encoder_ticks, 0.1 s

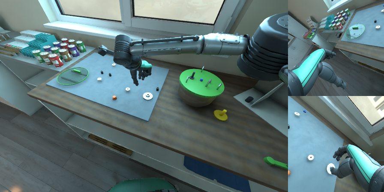R joints 112 17 -102 93 63 -92 106, 567 -18 121, 1 -4 -100, 87 -49 3, 32, tips 15 23 124, 24 71 125, 7 71 125, -10 40 66, -21 39 60. L joints 13 53 37 135 48 -115 37, 389 428 212, 0 0 -100, -86 -51 0, 96, tips 15 12 123, 21 -106 124, 4 -106 125, -13 -107 122, -28 -104 102. Torso joints 185. Base. Head -4 37. Camera 172 -7 447, 66 -6 -74, -7 -100 2
3324,2237,884,3107,2762,998,3253,32,15,23,124,24,71,125,7,71,125,-10,40,66,-21,39,60,2194,2646,2469,3583,2593,734,2465,96,15,12,123,21,-106,124,4,-106,125,-13,-107,122,-28,-104,102,185,0,0,2048,1998,2465

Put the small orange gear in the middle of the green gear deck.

3298,2170,890,3070,2730,1048,3206,32,15,24,125,24,70,125,7,71,125,-11,40,66,-21,39,60,2194,2646,2469,3582,2593,734,2465,96,15,12,123,21,-106,124,4,-106,125,-13,-107,122,-28,-104,102,185,0,0,2048,1997,2465
